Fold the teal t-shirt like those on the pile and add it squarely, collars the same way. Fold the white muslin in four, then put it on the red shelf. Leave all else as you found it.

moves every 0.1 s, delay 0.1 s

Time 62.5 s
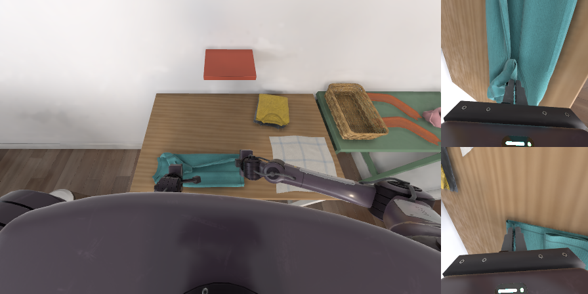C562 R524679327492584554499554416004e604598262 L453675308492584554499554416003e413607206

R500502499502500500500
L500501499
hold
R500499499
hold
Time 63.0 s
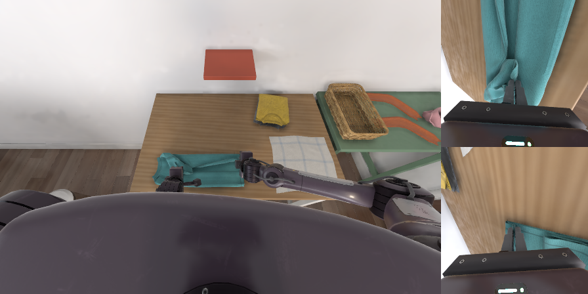C562 R524680327492582557499557418004e604597263 L452678308492582556499557418002e413606206

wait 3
L498499499
L496498498
L494498497
L492498497501500500500
L491497497
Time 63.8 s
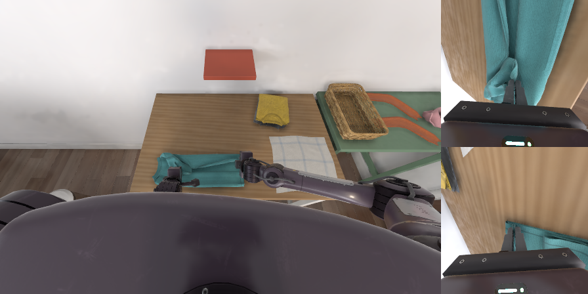C562 R524680327492582557499557418004e604597263 L451677307492582557499557418002e412605205

L492497497
L494497497
L495498498
hold
hold
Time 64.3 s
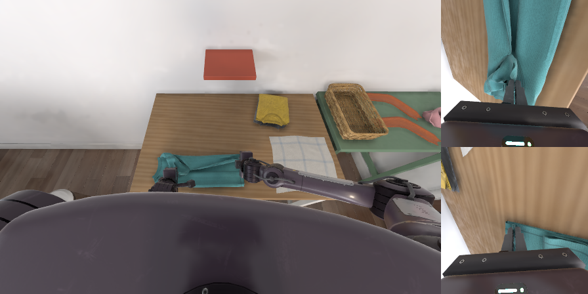C562 R524680327492582557499557418004e604597263 L447676306492582557500557418002e409602203

hold
R500500499500500500509 L500499499500500500510
L500499499500500500504
R500499499500500500510 L499499498500500500507
R501499499500500500504
R501498499 L500499499501500500503
R500498498 L501498499
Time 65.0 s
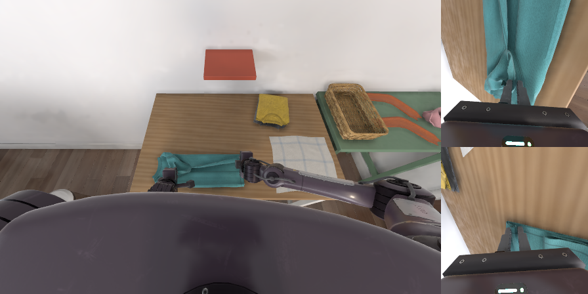C562 R524679327492582557499557418014e604597263 L447676306492582557500557418003e409602203

R500497498500500500508 L500498497500500500519
R500497498 L500497497
R500496497500499500521 L500497497500500500507
R500496497 L500497497
R500496496500500500506 L500496496
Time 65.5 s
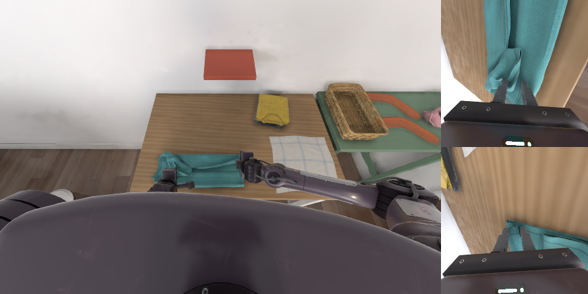C562 R524678326492582557500557418029e605596262 L447675305492582557500557418029e409601202

R500495493 L500495494499500500500
R500494489499500500500 L500494490498500500504
R500493485498500500500 L500492487498500500500
R499493485498500500500 L500492487498500500500e490493499
R500496491 L500495492e480495512
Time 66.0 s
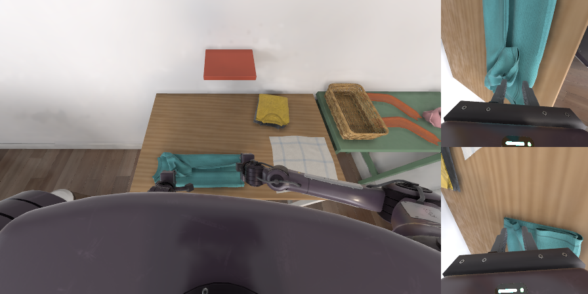C562 R524675320491583555500555417031e607596260 L447672300492583555500555417033e408599200

Le475497522
R499499500 L500500500e474497526
Le475497527
Le478496528
Le480495528
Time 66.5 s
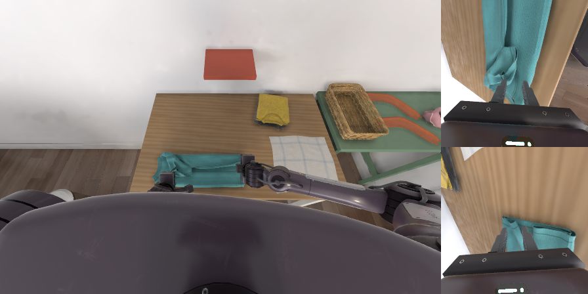C562 R524674319492584554500554416031e608595259 L447671299492584554500555416033e395596211

Le482495528
R500499499499500500503 L500499499e485495526
R500496497498500501500 L500495497499500500500e490495517
R500492493497500501500 L501491494497500501500
R499489494495499501500 L502488494494500501500
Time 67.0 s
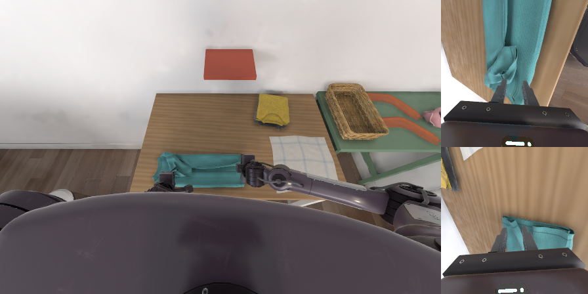C562 R524673318491585552499553415034e608596258 L447670298491584553500553416033e386593224

R501487497493499502500 L503486497492499502500
R503486499492499502500 L503486501492499503500
R504485501491499502500 L505485503492499502500e504511520
R505483501491499502500 L507484502491499502500e498506536
R505482500491499502500 L508483503491499502500e496502544
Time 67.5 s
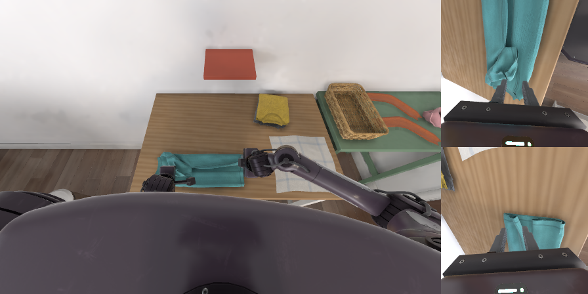C562 R525665318487591540499540408034e606600255 L449662299488591540499540408033e387596229

R505482501492499502500 L507483504492499503500e499502537
R505483501492500502500 L507483504493499502500e504505525
R505485501493500501500e497493518 L507485503494499502500
R504488500495499501500e501490516 L506489503495500501500
R502493500e501494510 L503494502
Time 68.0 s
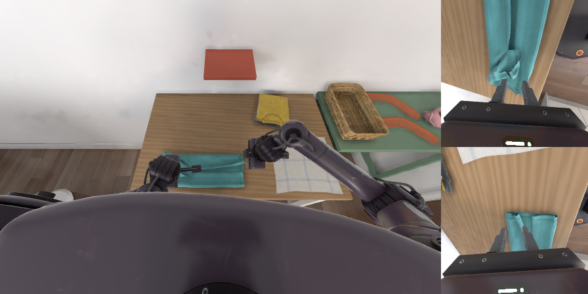C562 R528656318483595527499527404034e602600260 L452654301483595527499527404033e386597247

hold
hold
hold
hold
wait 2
R500500499 L501500499
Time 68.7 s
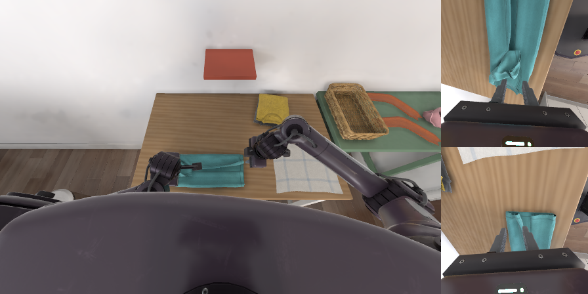C562 R528655319483595525500526403034e603598263 L453653301483595526499526403033e388599247

hold
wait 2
L500502503
L498506507499500499497
L496510510499500498500
L494513513499500498500
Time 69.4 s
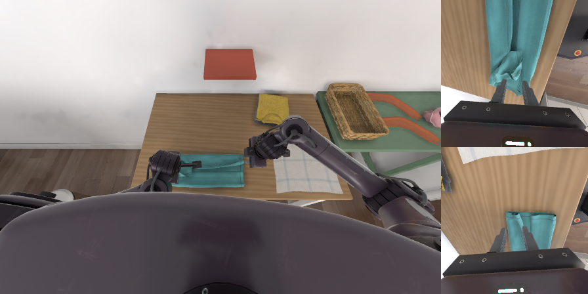C562 R528655318483595525500526403034e603598263 L452655304485596525499525403033e390601245

L493514515499500498496
L493515515499500498494
L493515515498501498500
L493514514498501498500
L494511511499500498500
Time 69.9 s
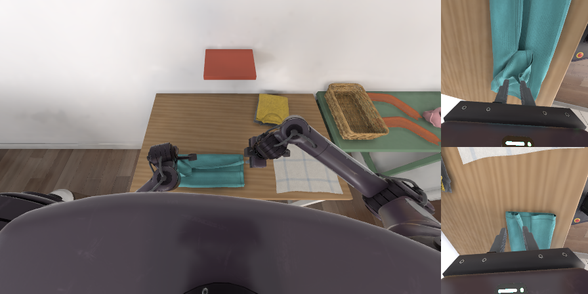C562 R528655319483595525500526403034e603598263 L448663312489597521500521402024e408614232

L496508508
hold
L499500500
hold
hold
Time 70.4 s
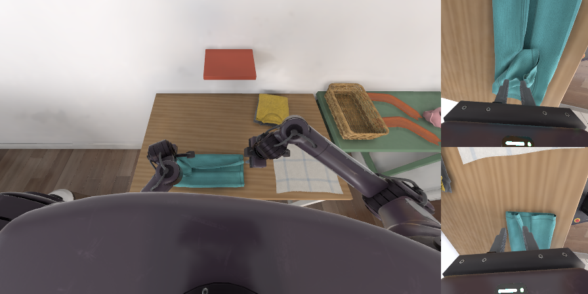C562 R528655319483595525500526403034e603598263 L447666315491597521500521402024e419618228

L500501497499500500500
L500502494498501500506
L499503492498501499500
L499504491497500499512
L499505491497500500500
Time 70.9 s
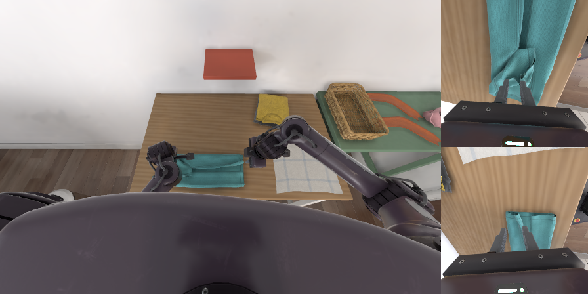C562 R528655318483595525500526403034e603598263 L447668313492598518499518402024e420618226

L499506493497500500500
R500500500 L500507495497500500500
L500507497497500500500
L500508498
L500509498498500500500
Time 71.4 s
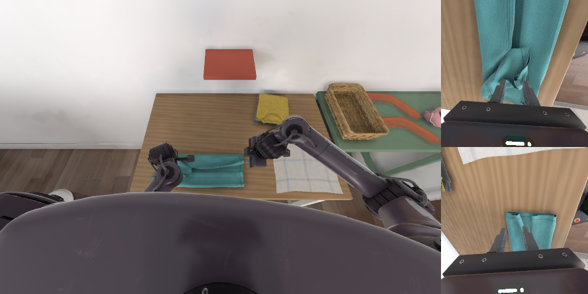C562 R528655319483595525500526403034e603598263 L447672310492599512499512401036e421618226

L500509497
L500509498498500500500
R500499499 L500508499
L499505500
L500502499
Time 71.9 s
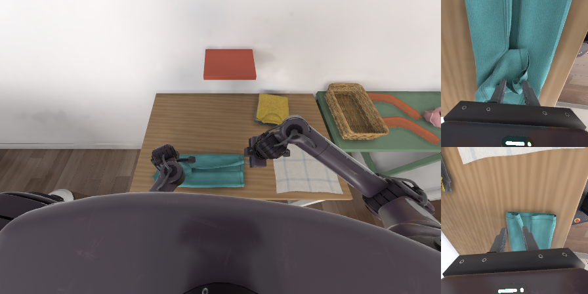C562 R528655319483595525500526403034e603598263 L447676310492599509499509400036e427620225

hold
hold
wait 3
L499499500
L498499500
hold
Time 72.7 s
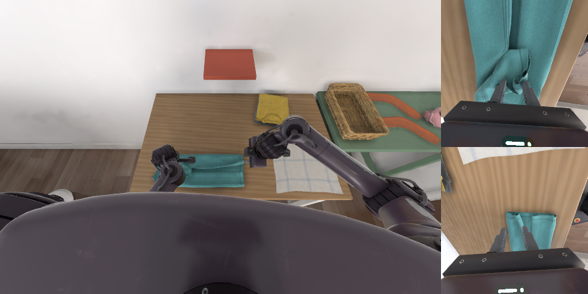C562 R528655319483595525500526403034e603598263 L446677310491599509499509400036e427620225

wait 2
L500500499500500500490
L500500499500500500490
L500499499500500500490
L500499499
L500500499500500500490
L500500499500500500490
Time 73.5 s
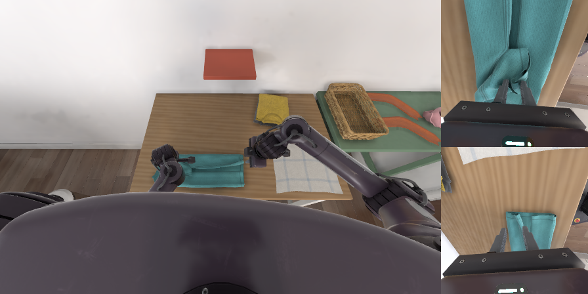C562 R528655319483595525500526403034e603598263 L446677310491599509499509400026e427620225

L500499499500500500490
hold
L499500499500500500492
L500500500500500500492
L500500499500500500492
hold
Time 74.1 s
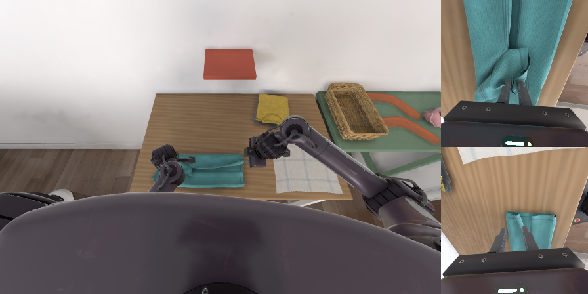C562 R528655319483595525500526403034e603598263 L446677310491599509499509400016e427620225

L500499499500500500495
hold
hold
hold
hold
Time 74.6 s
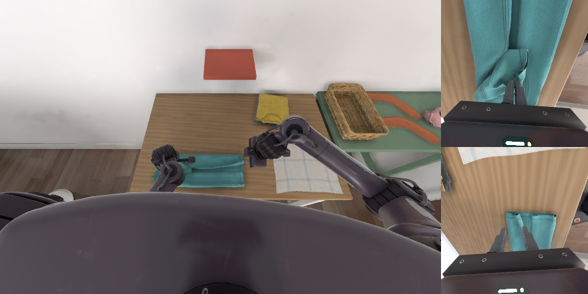C562 R528655319483595525500526403034e603598263 L446677310491599509499508400002e427620225

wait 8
Le504499493
Le503497488
hold
L499499499e505498490
Le504498490
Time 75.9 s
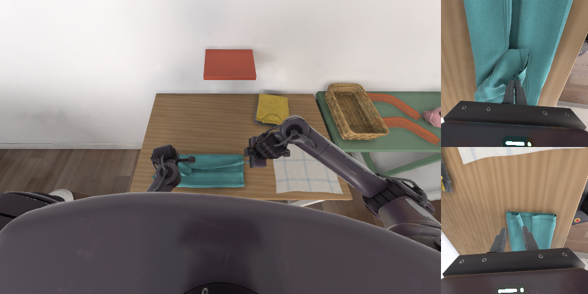C562 R528655319483595525500526403034e603598263 L446677310491599509499509400002e427619222

hold
Le504499494
hold
hold
Le506500496
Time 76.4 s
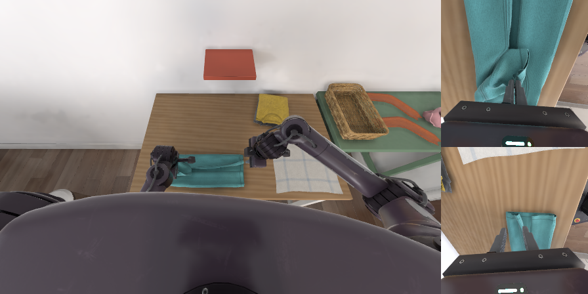C562 R528656319483595525500526403034e603598263 L446677310491599509499509400002e428618218

hold
L499499497501500500500
L500498497502500499500
L499497496504500500500
L498496494506500500500
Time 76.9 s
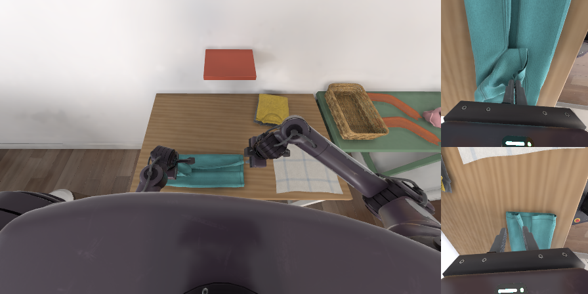C562 R528656319483595525500526403034e603598263 L446676310492599511499511401002e429617216

L497496493508500500500
L498496493509500500500e476487487
L498496493509500500500e470485490
L498497493509500500500
L499498493509500500500
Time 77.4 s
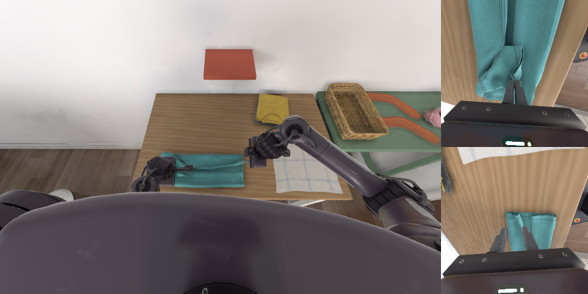C562 R528655319483595525500526403034e603598263 L445674306491596526499526403002e417610209

L498500492509500500500
L498500492509500499500
L498501493509500499500
L498502493509500500500
L498502492509501501500
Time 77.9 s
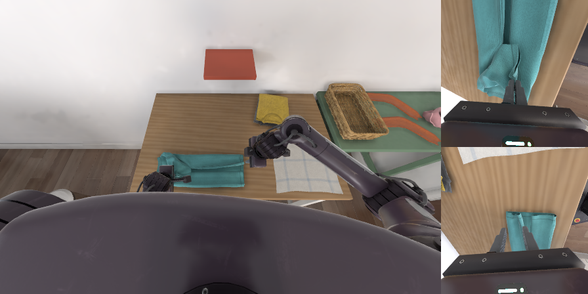C562 R528655319483595525500526403034e603598263 L444675303492590542500542409002e399599210

L498503493509500500500
L498504493509500500500e491493503
L498503493508500501500e492494505
L498502496506500501500
L499502497503500500500
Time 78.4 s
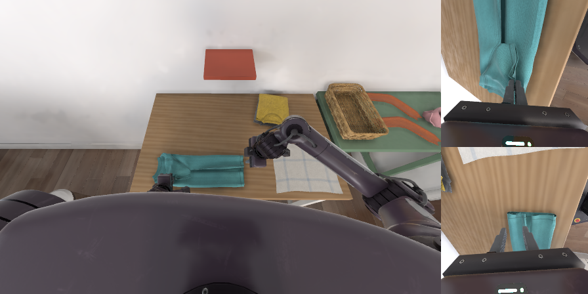C562 R528655319483595526500526403034e603598263 L443677299492583556499556417002e392594212

hold
L500499499501500500500
hold
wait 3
L501500499
hold
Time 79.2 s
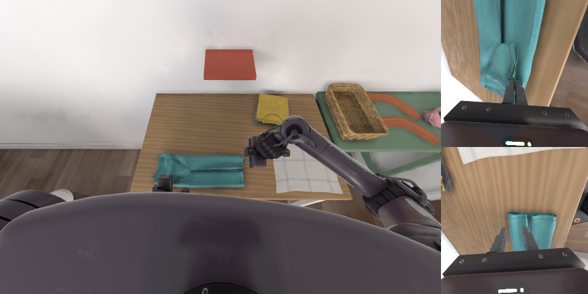C562 R528656319483595525500526403034e603598263 L443677299492581557499558418002e392594211

hold
L501499500500500500510
L501499500500500500504
L500499499500500500507
hold
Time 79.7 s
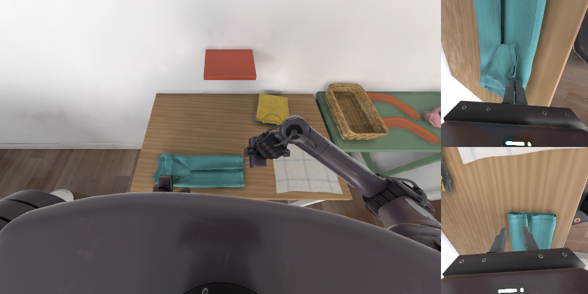C562 R528656319483595525500526403034e603598263 L443677299492582557499557418007e393594211

L500499498500500500503
L500498498
L500497498500499500519
L500496498
L501496497500500500503
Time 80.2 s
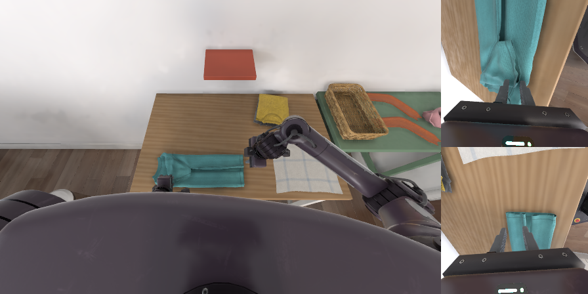C562 R528656319483595525500526403034e603598263 L443676298492582557500557418022e393594211

L500496496
L500495494499500500500
L500492491498500500500
L500491490498500500505
L500490491
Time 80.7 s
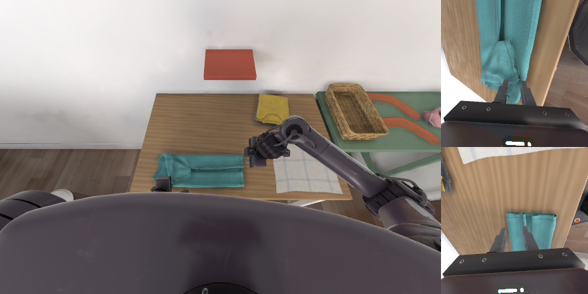C562 R528656319483595525500526403034e603598263 L443673295492583555500556417030e392592210

L500490493498501501500
L501490496497504504500
L502490498496506506500
L503489500495507507500
L504489501495508507500
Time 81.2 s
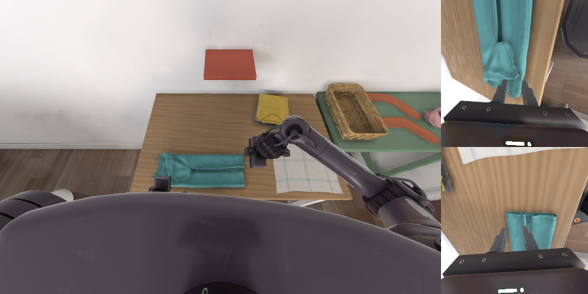C562 R528656319483595525500526403034e603598263 L444668293490585551490550414030e390590210

L505489501495508507500e504514512
L506488502495508507500
L506488503495507507500
L506489503496506506500e524528510
L506491503497505505500e528526503
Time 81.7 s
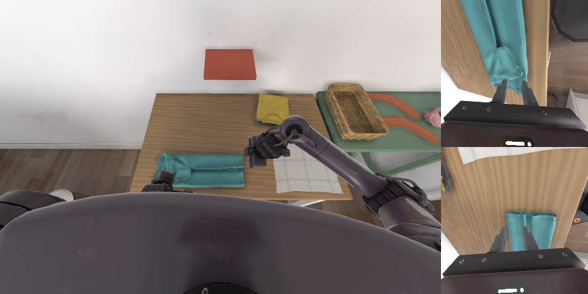C562 R528655319483595525500526403034e603598263 L447661295486588545472540413030e394598216

L504493502497504504500e528522501
L502497500e518514501
hold
hold
hold
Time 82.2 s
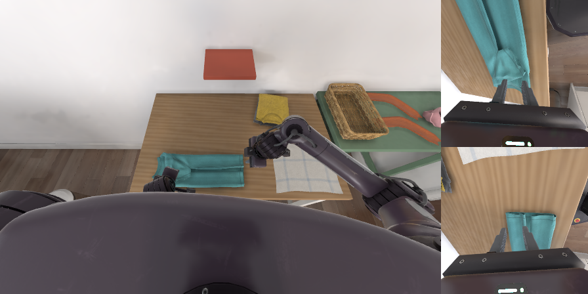C562 R528655319483595525500526403034e603598263 L448659295484589542466535413030e404607217

hold
hold
B499499503
B498494511
B495487524
B493480538
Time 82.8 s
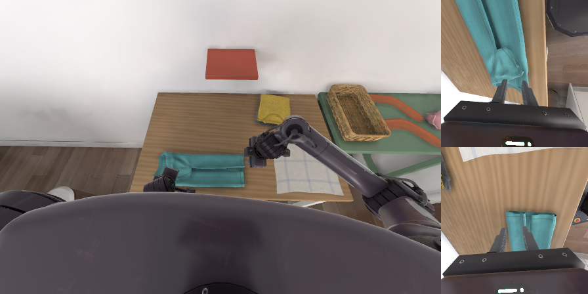C562 R529655319483595525500526403034e603598262 L448659295484589542466535413030e404607218

B491474549
B489469558
B488466566
B487463571
B487462572
